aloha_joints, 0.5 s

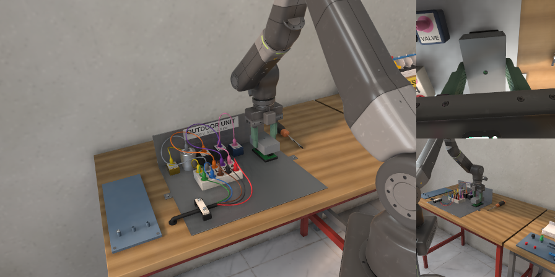R joints 38 50 80 0 49 5, 450 -383 836, 0 0 -100, -67 -74 0, 55. Torso joints 438. Base. Camera 168 496 1333, 43 -78 -46, -89 -44 -10
[0.656, 0.876, 1.398, -0.003, 0.863, 0.082, 0.50, 0.438, 0.000, 0.000, 0.000]

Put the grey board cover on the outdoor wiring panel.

[0.656, 0.899, 1.401, -0.003, 0.837, 0.082, 0.41, 0.438, 0.000, 0.000, 0.000]
